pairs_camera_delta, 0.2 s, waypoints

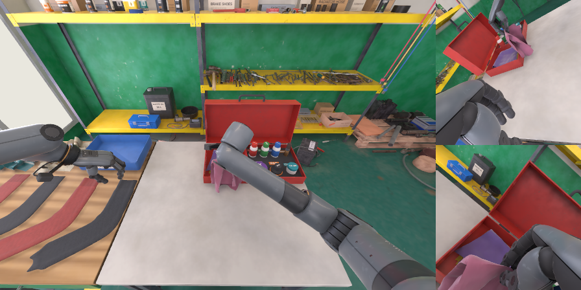R 39 51 670, 1 74 67, -2 -67 74, 0, tips 16 40 122, 24 55 124, 6 54 124, -14 43 56. L -384 118 590, 0 74 67, -84 36 -40, 30, tips 17 -23 124, 26 -70 124, 6 -70 124, -13 -40 67. Base. Head 0 42. Camera 1461, 0 -74 -67

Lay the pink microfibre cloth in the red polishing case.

R: position x=-1 y=-3 z=+32 rotation rx=+0.2 ry=+0.6 rz=+0.7 thumb thumb_x=+5 thumb_y=+29 thumb_z=-15 index index_x=-2 index_y=-17 index_z=-8 middle middle_x=+0 middle_y=-16 middle_z=-9 ring ring_x=+0 ring_y=+0 ring_z=+1 | L: position x=+0 y=+0 z=+0 rotation rx=+0.0 ry=+0.3 rz=-0.4 grip=-1 thumb thumb_x=+0 thumb_y=+0 thumb_z=+0 index index_x=+0 index_y=+0 index_z=+0 middle middle_x=+0 middle_y=-1 middle_z=+0 ring ring_x=+0 ring_y=+0 ring_z=+0 | base forward=+1 left=+0 turn_left=+0.0 | head pan=-0.1 tilt=+0.0
